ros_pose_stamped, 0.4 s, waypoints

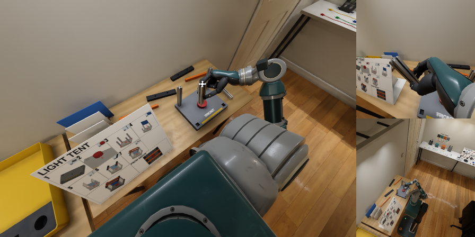R 288 -296 281, 3 76 -65, 99 5 10, 15, tips 15 32 124, 23 61 125, 6 62 125, -10 43 56, -22 41 51. Base. Head -35 63. Camera 101 -41 662, 36 -26 -90, -58 -81 0
pose: {position: {x: 0.2881, y: -0.2961, z: 0.2811}, orientation: {x: -0.611, y: -0.672, z: -0.321, w: 0.271}}
gripper: {position: 0.0149}
thumb: {thumb_x: 0.0145, thumb_y: 0.0317, thumb_z: 0.1240}
index: {index_x: 0.0233, index_y: 0.0614, index_z: 0.1252}
middle: {middle_x: 0.0059, middle_y: 0.0618, middle_z: 0.1248}
ring: {ring_x: -0.0100, ring_y: 0.0434, ring_z: 0.0557}
little: {little_x: -0.0217, little_y: 0.0414, little_z: 0.0507}
base: {forward: 0.0000, left: 0.0000, turn_left: 0.000}
head: {pan: -0.619, tilt: 1.107}

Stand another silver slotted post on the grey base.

pose: {position: {x: 0.2634, y: -0.2993, z: 0.1865}, orientation: {x: -0.591, y: -0.621, z: -0.365, w: 0.362}}
gripper: {position: 0.0006}
thumb: {thumb_x: 0.0160, thumb_y: 0.0464, thumb_z: 0.1198}
index: {index_x: 0.0223, index_y: 0.0538, index_z: 0.1228}
middle: {middle_x: 0.0058, middle_y: 0.0538, middle_z: 0.1208}
ring: {ring_x: -0.0102, ring_y: 0.0437, ring_z: 0.0556}
little: {little_x: -0.0210, little_y: 0.0406, little_z: 0.0512}
base: {forward: 0.0000, left: -0.0001, turn_left: 0.000}
